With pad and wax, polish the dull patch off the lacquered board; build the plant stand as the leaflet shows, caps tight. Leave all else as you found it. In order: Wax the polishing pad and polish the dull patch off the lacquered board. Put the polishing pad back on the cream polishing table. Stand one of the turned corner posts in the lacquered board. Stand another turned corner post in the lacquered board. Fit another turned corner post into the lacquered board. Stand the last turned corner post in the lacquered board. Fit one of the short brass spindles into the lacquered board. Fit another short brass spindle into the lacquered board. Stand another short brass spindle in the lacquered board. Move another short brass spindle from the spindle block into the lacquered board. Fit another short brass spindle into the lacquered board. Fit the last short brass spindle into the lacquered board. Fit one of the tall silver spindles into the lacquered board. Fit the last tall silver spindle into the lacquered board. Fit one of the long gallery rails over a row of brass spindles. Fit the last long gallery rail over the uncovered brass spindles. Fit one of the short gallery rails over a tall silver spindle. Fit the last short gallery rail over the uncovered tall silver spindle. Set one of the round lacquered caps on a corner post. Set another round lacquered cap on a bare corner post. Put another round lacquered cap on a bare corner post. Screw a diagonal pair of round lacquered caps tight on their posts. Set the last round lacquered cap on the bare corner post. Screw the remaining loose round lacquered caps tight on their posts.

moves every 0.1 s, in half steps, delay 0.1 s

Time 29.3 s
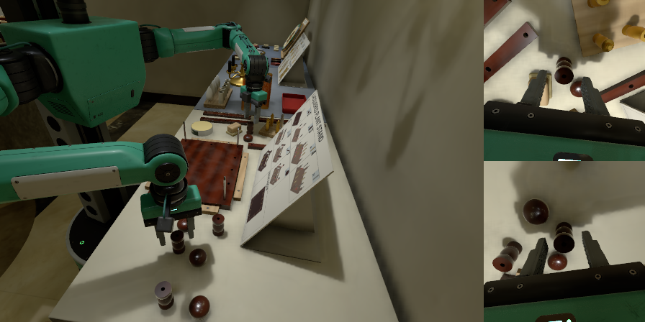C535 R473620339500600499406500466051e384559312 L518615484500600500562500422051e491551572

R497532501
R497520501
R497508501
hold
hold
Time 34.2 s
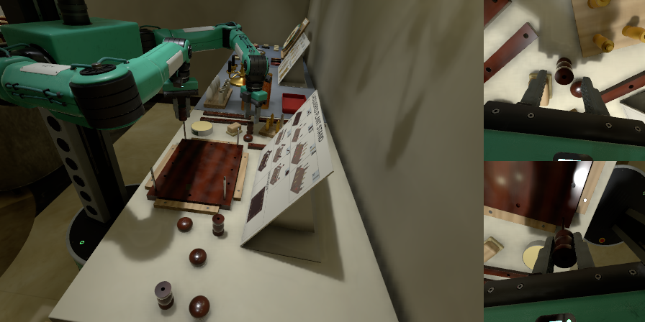C535 R456599451500600499406500466027e444546359 L518615485500600499562499422051e491550572

R498510499
R498510499
R498510499
R496514499
R496518499
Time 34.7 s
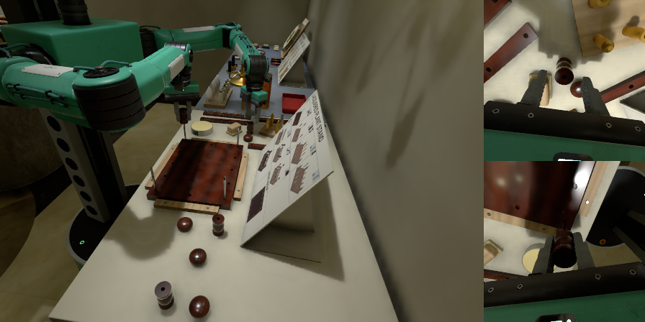C535 R456602451500600499406500466027e444548360 L518615485500600499562500422051e491550572

R496512499
hold
R498498499
hold
R499502497 L498502499
R499522497 L498518499
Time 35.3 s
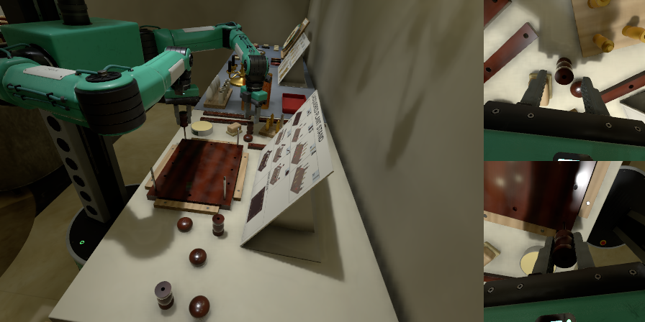C535 R456605451500600499406500466027e445549360 L518615485500600499562499422051e491550572

R498542499 L498538499
R498554499 L498548499
R498552499 L498546499
R496542499 L496532499e504512495
R496532499 L496520499501500498460e502504494
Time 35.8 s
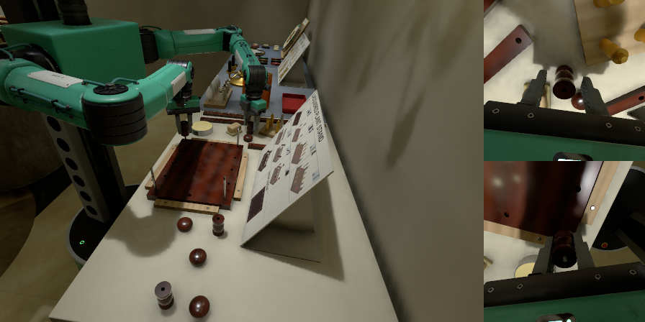C535 R457616451500600498406500466027e445556360 L518625485500600500562500422051e492554572

R496522499 L498508499501500498460e503500497
R497514497 L498502499500500500460
R499506497
R496510499500500500516
hold
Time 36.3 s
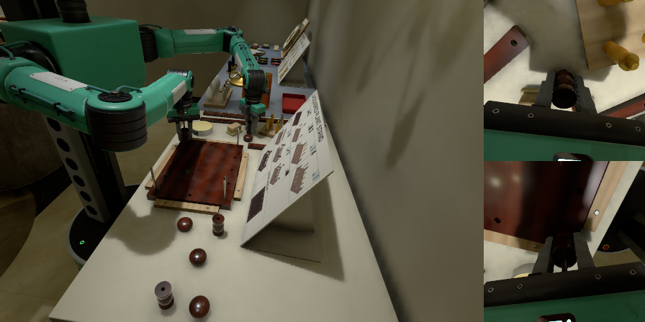C535 R457622451501600499406500466027e445559360 L518628485500600500562499422027e492555571

R498500499
hold
hold
hold
L497494497
L494474487
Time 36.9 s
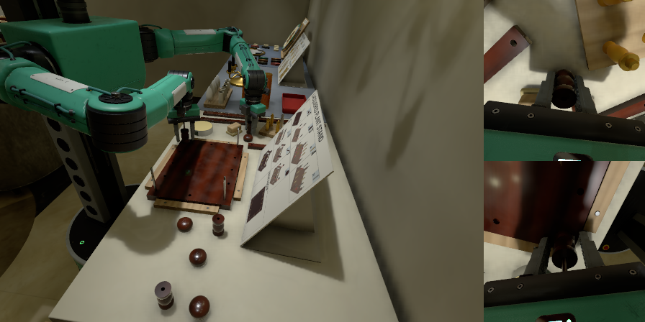C535 R457623451500600499406500466043e445559360 L518628485500600500562499422027e492555571

R498494499 L490454475
R496470499 L483442458
R498444495 L477438443
R501436479 L474436434e522468444
R503442461 L474436429e520466441
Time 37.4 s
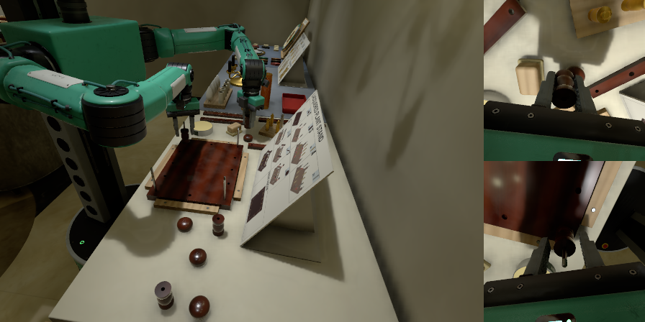C535 R457615450501600499406500466043e445556359 L515615475501600500562499422027e495551565

R505462432 L474438428e519470439
R508484410500500500503 L474440428e518474436
R510496400 L474450429e515474431
R508500397 L475460432
R510500398 L477480443
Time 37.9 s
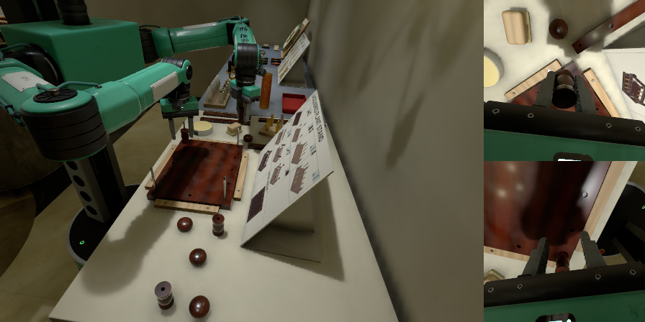C535 R459608429500600499406500466046e433552343 L509600455501600500562500422027e500542548

R510500400 L481498457
R511498400 L491502476
R511500400e425500442 L496500492
R510500400500500500503e428502452
R509500401e428502456
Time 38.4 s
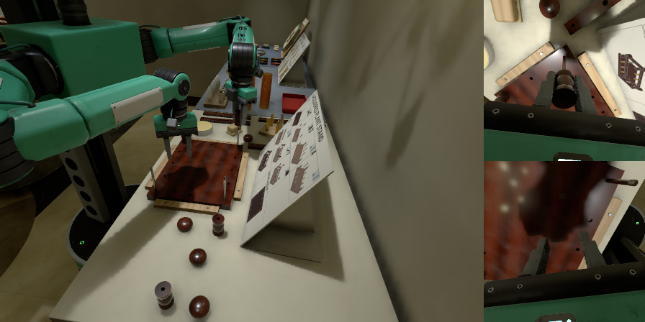C535 R462608401500600499406500466046e413553325 L506599447500600500562499422027e501541539

R511502402
R511502400
R511500400
R511502400
R511502400
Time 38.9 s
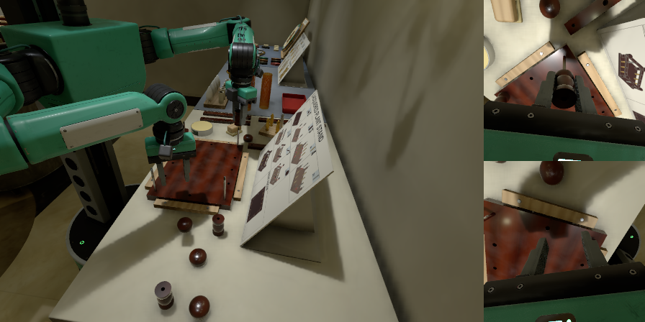C535 R466609373500600500406500466049e394554315 L506599447501600500562499422027e501541539

R511502402
R511502402e462502487
R511504402e467498491
R511504400e475500493
R511504400e479504495
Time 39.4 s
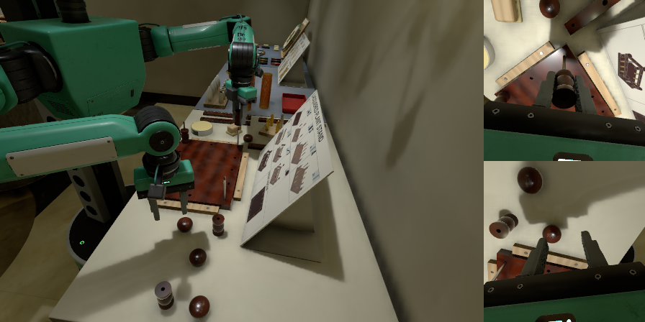C535 R469611346500600500406500466049e383555311 L506599447501600500562499422027e501540539

R511502400
R510504404
R510506410
R509508414
R509508427
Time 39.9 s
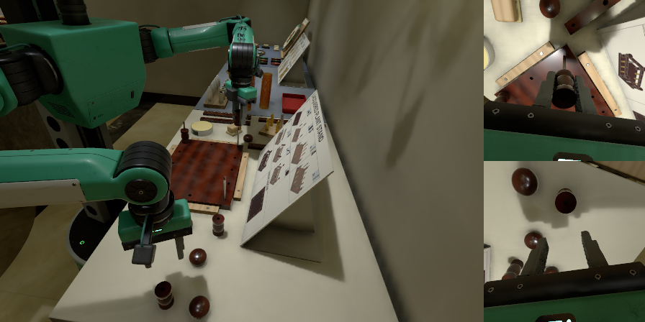C535 R472612319500600500406500466049e379556310 L506599447501600500562499422027e501541539

R505508443
R502504469
hold
hold
hold
